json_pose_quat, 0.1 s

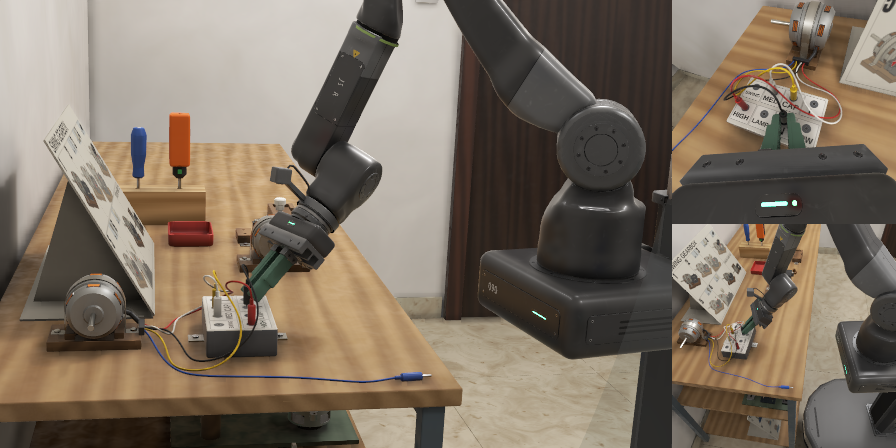R 520 -139 64, 70 17 -69, 24 -97 0, 9. Camera 895 1153 484, -35 -91 -23, -94 35 4
{"arm": {"position": [0.520, -0.139, 0.064], "rotation": [0.048, -0.914, -0.109, -0.388], "gripper": 0.009}}

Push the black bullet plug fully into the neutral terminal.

{"arm": {"position": [0.519, -0.138, 0.054], "rotation": [0.049, -0.915, -0.109, -0.385], "gripper": 0.000}}
